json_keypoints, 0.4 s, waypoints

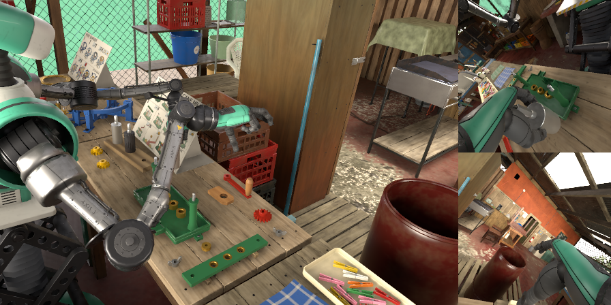R 555 -332 383, 61 -19 -77, 74 -21 64, 96, tips 15 -12 123, 24 105 124, 6 106 125, -10 40 66, -21 39 60. L 525 45 166, 0 -1 -100, 49 87 -1, 48, tips 16 -16 125, 24 -79 125, 6 -78 125, -10 -43 56, -22 -41 51. Base. Camera -82 -997 840, 56 66 -49, 79 -61 8
{"right": {"points": [482.0, -309.4, 475.3, 512.3, -319.7, 345.9, 598.2, -344.1, 420.0], "thumb": [15.1, -12.3, 123.0], "index": [23.9, 105.4, 124.3], "middle": [6.1, 106.4, 125.3], "ring": [-9.9, 40.4, 66.4], "little": [-21.4, 39.4, 60.0]}, "left": {"points": [525.3, 46.3, 285.8, 541.5, 74.3, 165.4, 508.1, 15.3, 166.3], "thumb": [16.0, -15.7, 124.6], "index": [23.9, -78.9, 125.4], "middle": [5.9, -78.1, 125.4], "ring": [-10.1, -43.3, 55.6], "little": [-21.8, -41.5, 51.2]}, "base": [0.0, 0.0, 0.000]}

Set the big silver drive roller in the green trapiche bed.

{"right": {"points": [480.1, -309.6, 475.9, 510.6, -320.0, 346.6, 596.4, -344.2, 420.8], "thumb": [14.9, -12.0, 123.1], "index": [23.5, 105.6, 124.3], "ring": [-9.9, 40.6, 66.4], "little": [-21.0, 38.9, 60.6]}, "left": {"points": [450.9, -96.0, 293.9, 463.6, -74.2, 173.5, 437.3, -120.6, 174.2], "thumb": [20.0, -61.4, 107.3], "index": [21.6, -54.3, 119.4], "middle": [5.4, -53.9, 116.9], "ring": [-10.3, -43.6, 55.3], "little": [-21.1, -40.6, 52.1]}}
